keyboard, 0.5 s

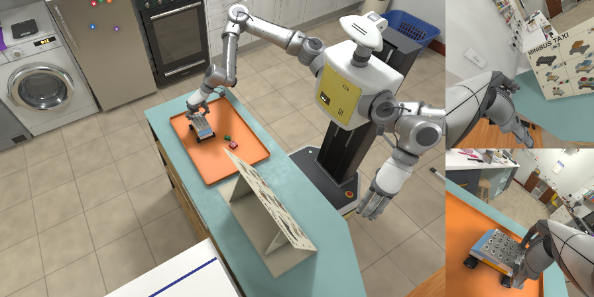R -165 1004 961, -1 100 -1, -91 -1 -40, 27, tips 15 21 122, 17 82 123, 7 48 70, -11 46 62. L 409 798 412, 0 100 0, 60 0 80, 104, tips 9 10 133, 25 -112 135, 6 -113 135, -11 -113 131. Base. Camera 1089, -4 79 61, 100 5 0

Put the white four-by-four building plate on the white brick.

R> r2 w1 z8 thumb -1 -11 4 index -1 12 6 middle 0 0 9 ring 0 -1 9
